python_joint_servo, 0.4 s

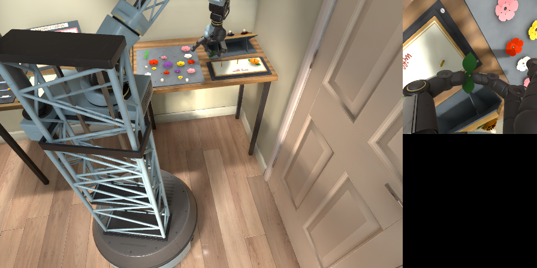R joints 43 50 19 95 -15 38 -87, 693 -322 882, 4 9 -100, 36 93 9, 9, tips 0 -19 158, 30 111 167, 0 13 160, -30 111 167. Torso joints 562. Camera -615 -398 1691, 65 7 -75, 11 -99 0
arm.servo_j([0.742, 0.873, 0.334, 1.660, -0.263, 0.662, -1.517])
arm.gripper.move(0.009)
arm.move_thumb(0.000, -0.019, 0.158)
arm.move_index(0.030, 0.111, 0.167)
arm.move_middle(0.000, 0.013, 0.160)
arm.move_ring(-0.030, 0.111, 0.167)
torso.move(0.562)

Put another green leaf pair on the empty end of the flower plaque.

arm.servo_j([0.805, 0.892, 0.349, 1.639, -0.284, 0.679, -1.612])
arm.gripper.move(0.000)
arm.move_thumb(0.000, -0.017, 0.157)
arm.move_middle(0.000, 0.010, 0.159)
arm.move_ring(-0.030, 0.112, 0.167)
